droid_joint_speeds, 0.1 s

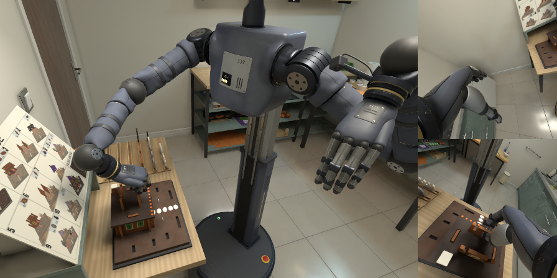R joints 66 8 -82 50 100 -101 -110, 493 -63 158, -8 -15 -99, -91 42 1, 2, tips 15 38 124, 24 55 125, 6 56 125, -10 43 55, -22 42 50. L joints -22 56 73 139 86 -109 17, 288 426 448, 0 0 -100, -100 0 0, 96, tips 15 12 123, 21 -106 124, 4 -106 125, -13 -107 122, -28 -104 102. Torso joints 899. Base. Camera 720 514 731, -58 -61 -54, -73 68 3

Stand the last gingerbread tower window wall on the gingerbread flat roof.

[-0.03, -0.03, -0.01, -0.06, -0.02, 0.02, -0.04, 1.00, 0.000, 0.000, 0.000, 0.000, 0.000, 0.000, 0.000, 0.000, 0.000, 0.000, 0.000, 0.000, 0.000, 0.000, 0.000, 0.00, 0.00, 0.00, 0.00, 0.00, 0.00, 0.00, 0.00, 0.000, 0.000, 0.000, 0.000, 0.000, 0.000, 0.000, 0.000, 0.000, 0.000, 0.000, 0.000, 0.000, 0.000, 0.000, 0.000, 0.000, 0.000, 0.00]
